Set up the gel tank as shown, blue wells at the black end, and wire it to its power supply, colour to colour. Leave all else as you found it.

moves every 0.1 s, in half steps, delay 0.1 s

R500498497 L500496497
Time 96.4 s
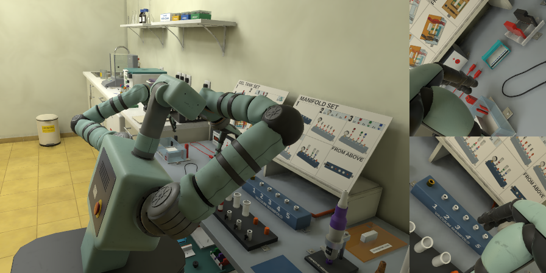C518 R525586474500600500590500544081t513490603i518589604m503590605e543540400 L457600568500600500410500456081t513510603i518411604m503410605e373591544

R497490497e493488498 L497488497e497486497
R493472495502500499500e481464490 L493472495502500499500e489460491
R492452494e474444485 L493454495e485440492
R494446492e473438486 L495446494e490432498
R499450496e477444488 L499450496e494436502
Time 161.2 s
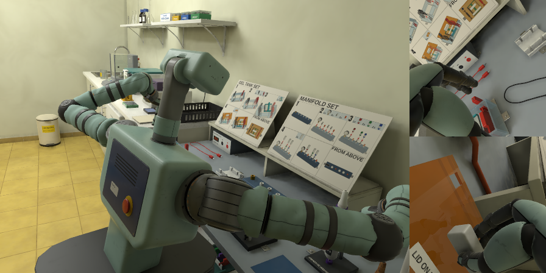C518 R641636449531594514457500590013t514527605i517553606m503552605e590587371 L458586555500600500419500441081t513510603i518411604m503410605e376570515

R499408498e503458500
R499400498e501456504
R497394500e499456508
R497390500e500456516
R497394497e500456518
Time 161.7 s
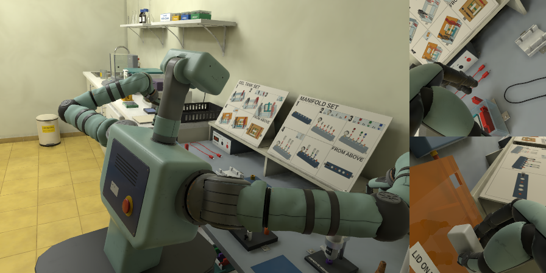C518 R641610449531594514457500590013t514527605i517553606m503552605e590574370 L458586555500600500419500441081t513510603i518411604m503410605e376569515

R499394498e499456524
R499394498e498456525
R497394500e496456532
R494398500e492458531
R484410500500506500500e491458521
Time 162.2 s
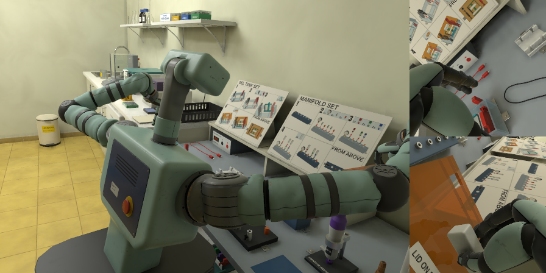C518 R641581449531594515457500590013t514527605i517553606m503552605e589562376 L458586555500600500419500441081t513510603i518411604m503410605e376570515

R474428504500514500500e493468501
R463446506502520499500e490472479
R451468507500526500500
R442478510500532500500
R438486511500534500500
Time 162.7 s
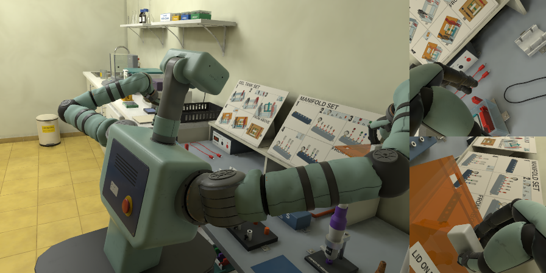C518 R630566452534594507478501597013t514527605i517553606m503552605e586552371 L458586555500600500419500441081t513510603i518411604m503410605e376569515

R434488512501534502500
R434488512501534502500
R437488512500534500500
R437488512500534500500
R437488512501534502500
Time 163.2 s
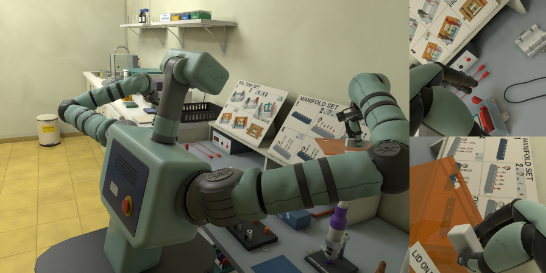C518 R613564455535594496511500599013t514527605i517553606m503552605e582546366 L458586555500600500419500441081t513510603i518411604m503410605e376569515

R437488512500536503500
R435488510500536503500
R437488512500534500500
R437488512500534500500
R438486511501536502500
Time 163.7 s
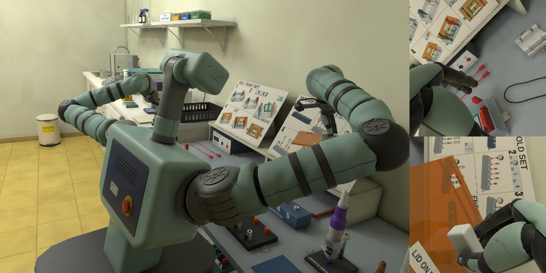C518 R595562459531594485543500590013t514527605i517553606m503552605e579536372 L458587555500600500419500441081t513510603i518411604m503410605e376569515

R441488511501534502500
R447488508500528500500e473458536
R458490507500522500500e475464529
R471492503500516500500
R486494499500508500500
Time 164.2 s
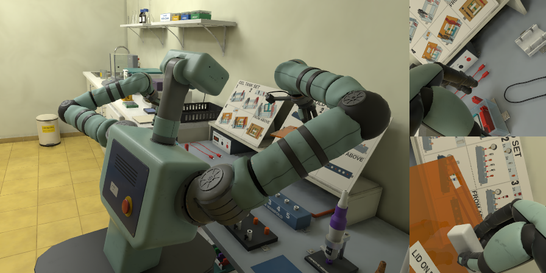C518 R583560462526594478564500577013t514527605i517553606m503552605e573526380 L458587556500600500419500441081t513510603i518411604m503410605e376570515

R495496497
hold
hold
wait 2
R499496496
hold
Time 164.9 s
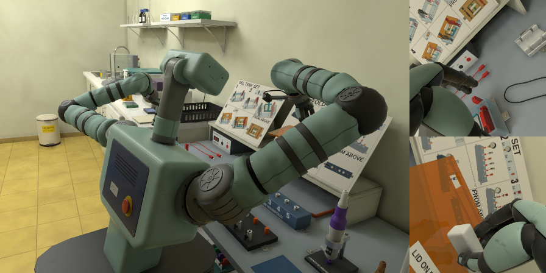C518 R582560461526594478565500576013t514527605i517553606m503552605e572526381 L458587555500600500419500441081t513510603i518411604m503410605e376570515

R499498496
R499498496
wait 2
B500501500
B501506501
B501513501
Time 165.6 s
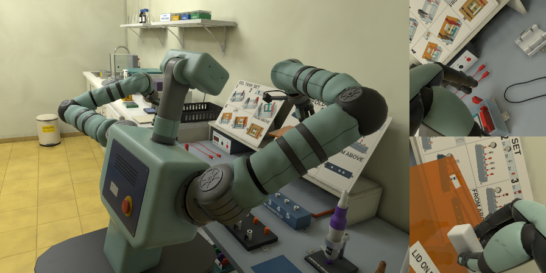C518 R582560462526594478565500576013t514527605i517553606m503552605e572526382 L458586556500600500419500441081t513510603i518411604m503410605e375570516

B502519502
B503526503
B504533504
B504538504
B505544505
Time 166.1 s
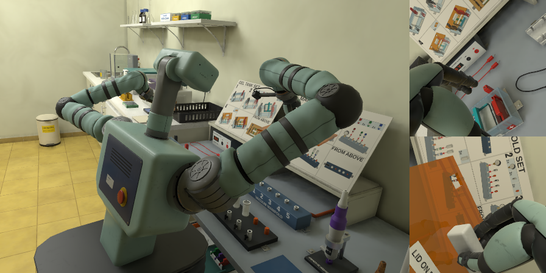C518 R573560477526594478564500577013t514527605i517553606m503552605e564526396 L448586570500600500420500440081t513510603i518411604m503410605e366570529

B505549505
B505554506
B506558506
R496494501500502500500 B507562507
B507565507
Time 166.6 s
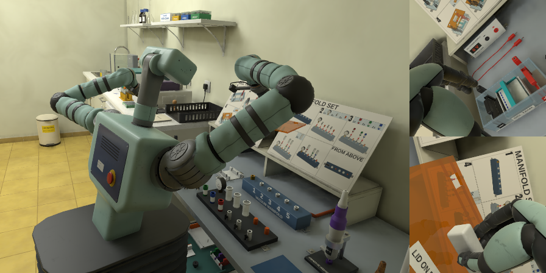C518 R558560503527594479562500578013t514527605i517553606m503552605e552526419 L431586593500600500421500438081t513510603i518411604m503410605e352570547

B507567507
R497496497 B507569508
B507570508
B507571508
B508571508
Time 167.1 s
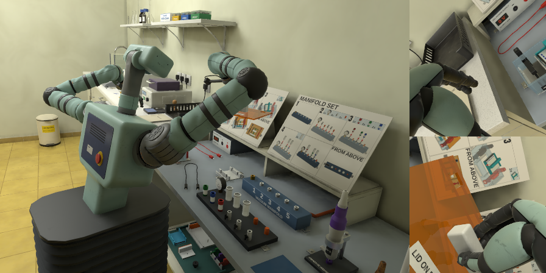C518 R533560542527594479560500580013t514527605i517553606m503552605e529526461 L404586628500600500423500436081t513510603i518411604m503410605e324570583

B508570507
B507569507
B507567507
B507564507
B506560507
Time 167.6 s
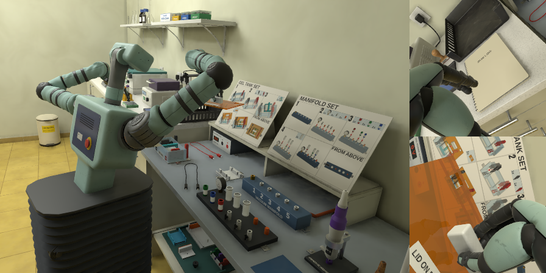C518 R512560574528594480558500581013t514527605i517553606m503552605e512526489 L381587657500600500425500434081t513510603i518411604m503410605e305570606

B506557507
B505553506
B505548505
B505543504
B504537504
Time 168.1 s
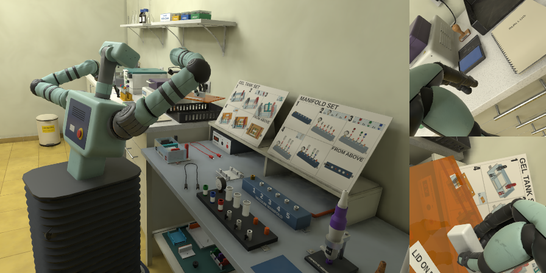C518 R494560601528594480556500583013t514527605i517553606m503552605e495526517 L360587680500600500427500432081t513510603i518411604m503410605e285570629

B503530503
B503524503
B502518502
B501512501
hold
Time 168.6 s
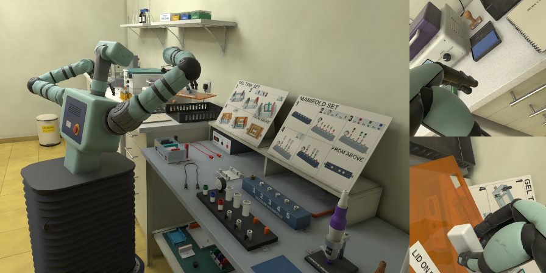C518 R485560613528594481555500583013t514527605i517553606m503552605e485526531 L350587691500600500427500431081t513510603i518411604m503410605e274570641

hold
hold
hold
hold
hold
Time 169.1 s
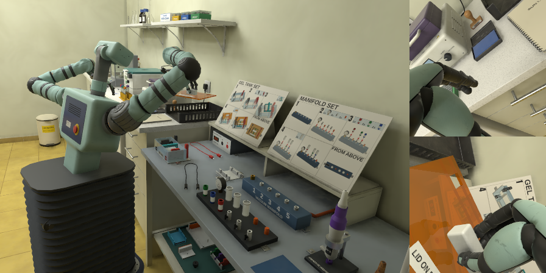C518 R485560613528594481555500583013t514527605i517553606m503552605e485526532 L350586691500600500427500431081t513510603i518411604m503410605e273570642

hold
hold
hold
R493514495500504500500
R485534497500510500500
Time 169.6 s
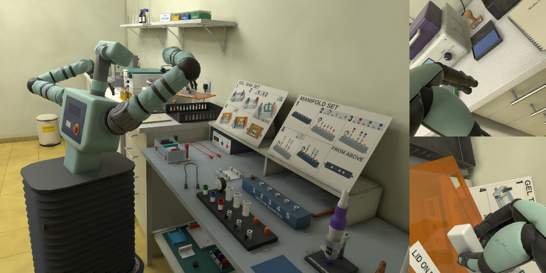C518 R484561614528594481556500583013t514527605i517553606m503552605e485526532 L350586692500600500427500431081t513510603i518411604m503410605e273570642

R477550498500514500500
R473564496500516500500
R466578494500520500500
R464584494501522502500
R465586496501524502500
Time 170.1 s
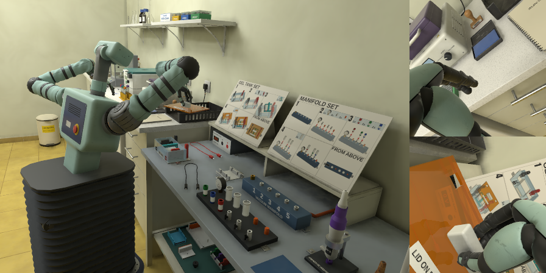C518 R477579613525594476568500573013t514527605i517553606m503552605e483525539 L350587692500600500427500431081t513510603i518411604m503410605e273570642

R465588496500524500500
R464588494500522500500
R464586494501522502500
R466580494501522502500
R472572495500518500500
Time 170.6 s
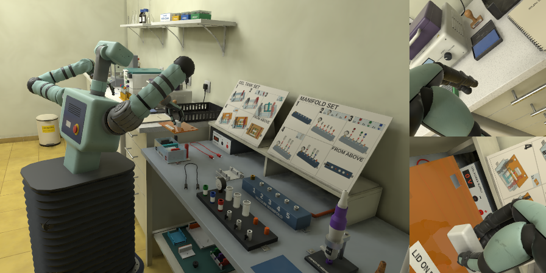C518 R467605613519594472583500556013t514527605i517553606m503552605e478526556 L350587692500600500427500431081t513510603i518411604m503410605e273570642

R478556495500514500500e486526551
R483538496501512502500
R492518497
R497502497
hold
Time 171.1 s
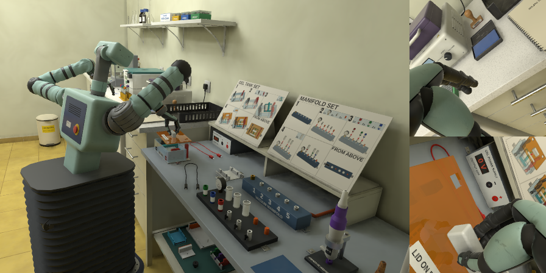C518 R462617612516594470588500547013t514527605i517553606m503552605e474531568 L350587692500600500427500431081t513510603i518411604m503410605e273570642

hold
R499504496500494503500
R499512496501490504500
R499516496502488506500
R499516496502490506500
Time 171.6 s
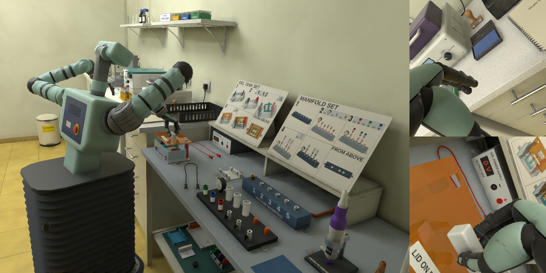C518 R462619612515595471586502552013t514527605i517553606m503552605e476533567 L350587692500600500427500431081t513510603i518411604m503410605e273570642

R500514494
R500512497501498502500
R499512498
R500512497
R500510497
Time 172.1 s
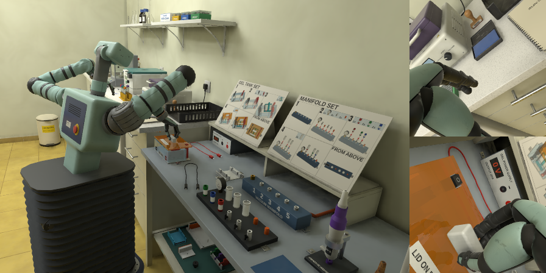C518 R462625612514595473584504555013t514527605i517553606m503552605e479537568 L350587692500600500427500431081t513510603i518411604m503410605e273570642

R500506497
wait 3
R500498497t499500500i500497499m501500500
Rt499500500i500499500m500499500
Rt500499500i500501500m500501500
Rt500499500i500502500m500502500
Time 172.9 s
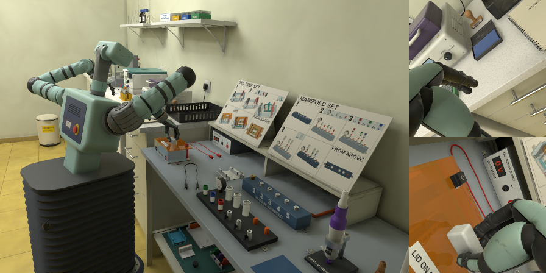C518 R462626612514595473584504555017t514525605i517554606m503553605e479538568 L350587692500600500427500431081t513510603i518411604m503410605e273570642

Rt500499500i500503500m500503500
Rt500498500i500503500m500503500
Rt499494500i500506500m500506500
Ri500504500
Rt499496499
hold
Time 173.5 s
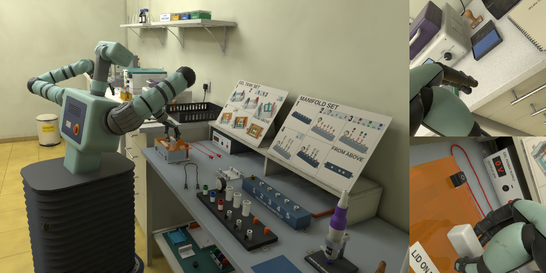C518 R462626612514595473584504555028t514519605i517560606m503560605e479538569 L350587692500600500427500431081t513510603i518411604m503410605e273570642

hold
Rt499500500
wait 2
R499490498
R500480497
R505468496
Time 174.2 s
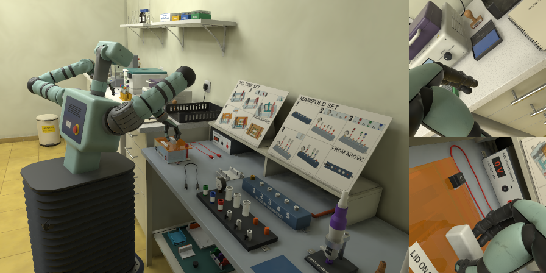C518 R462625612514595473584504555029t513519605i517560606m503560605e479538568 L350587692500600500427500431081t513510603i518411604m503410605e273570642

R513462497
R531464500
R550472500503502500500
R572488502506502500500
R588506501507500502500
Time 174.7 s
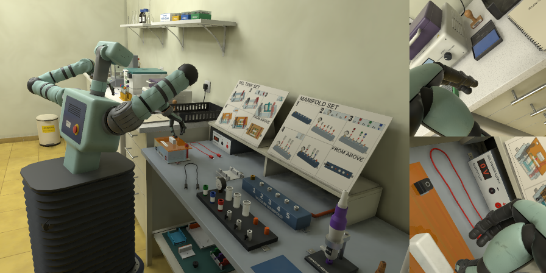C518 R473617613513596475584503554029t513519605i517560606m503560605e485536557 L350587692500600500427500431081t513510603i518411604m503410605e273570642

R596520502507500502500
R598532504506502500500
R598538504506502500500
R595540503507502502500
R596542502508502501500
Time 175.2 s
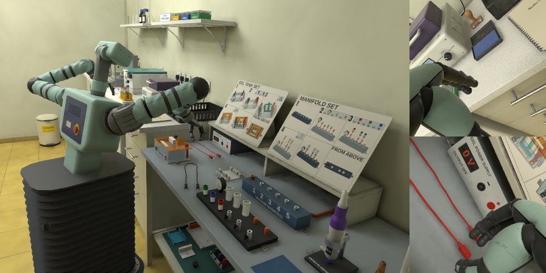C518 R500626614510597479585503553029t513519605i517560606m503560605e496549546 L350587692500600500427500431081t513510603i518411604m503410605e273570642

R593542502508500501500
R586540503507500499500
R578538502507502499500
R559532502
R541522502504500499500
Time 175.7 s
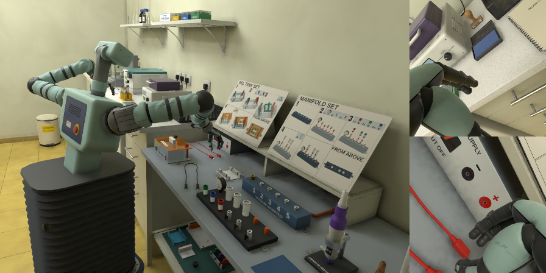C518 R521637615509598483586501552029t513519605i517560606m503560605e500559542 L350586692500600500427500431081t513510603i518411604m503410605e273570642

R521510500
hold
hold
hold
hold
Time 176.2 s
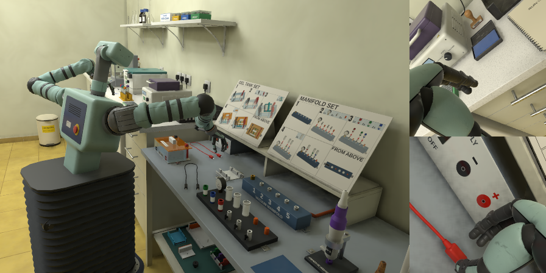C518 R525639615510598485585500552029t513519605i517560606m503560605e501562542 L350587692500600500427500431081t513510603i518411604m503410605e273570641

hold
R499498498501500502500
R497498500
hold
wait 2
R500506497t500502500i500497500m501499500
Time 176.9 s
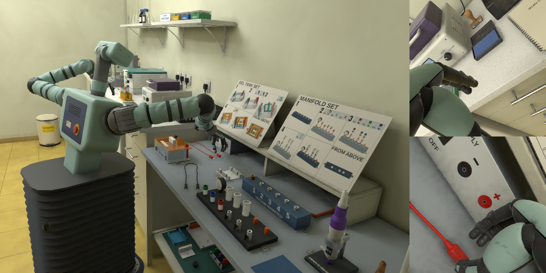C518 R525639616509599485585500552029t513519605i517560606m503560605e501562542 L350587692500600500427500431081t513510603i518411604m503410605e273570642

R500514497t500506499i500494499m501498500
R500516497t500502500i500497500
R500516497t500504499i500496499
R499512498t501509498i500494498m500497499
R497508497t500499500i501501500m500498500
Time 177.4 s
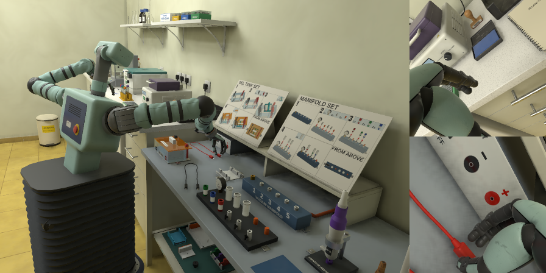C518 R525643616509599485585500552022t513522604i517556605m504558605e501564543 L350587692500600500427500431081t513510603i518411604m503410605e273570642

Rt500497501
hold
hold
Rt500505500i500495500m500495500
hold
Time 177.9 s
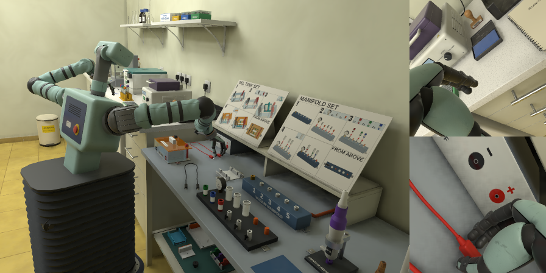C518 R525644615509599485585500552022t513522605i518557605m504556605e501565543 L350587692500600500427500431081t513510603i518411604m503410605e273570642

Ri500494500m500495500
Rt500505500i500494500m500495500
Rt500504500i500495500m500495500
Rt500500499i499498500m500499500
R500498497t500506498i499496498m500499499
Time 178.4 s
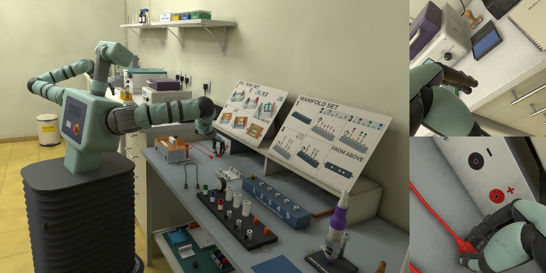C518 R525644616509599485585500552010t513527605i518550606m504550606e501565543 L350587692500600500427500431081t513510603i518411604m503410605e273570642

Rt501513496i499492497m500497498
Rt502517494i499490496m500495497
hold
R499494498i500489496m500494498
R499486498
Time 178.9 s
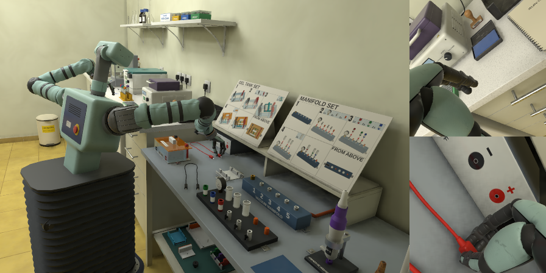C518 R525644615509599485585500552008t513529604i517549605m504550605e501565543 L350587692500600500427500431081t513510603i518411604m503410605e273570642

R499480498500496500500
R499478498500492500500
R500478500500484500500
R500482500500478500500
R497488500500472500500
